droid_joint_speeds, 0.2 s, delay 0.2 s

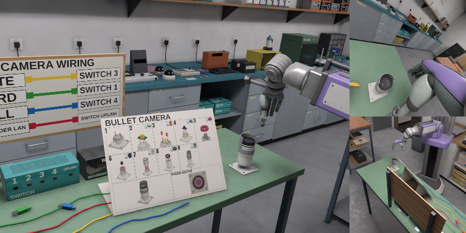R joints 12 100 18 -33 -82 62, 575 -202 229, 0 0 -100, 26 -96 0, 93, tips 15 -7 122, 21 101 120, 4 102 123, -12 103 120, -28 100 99. Torso joints 694. Base. Camera 300 890 604, 47 -81 -35, -85 -53 8

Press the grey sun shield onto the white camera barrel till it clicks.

done
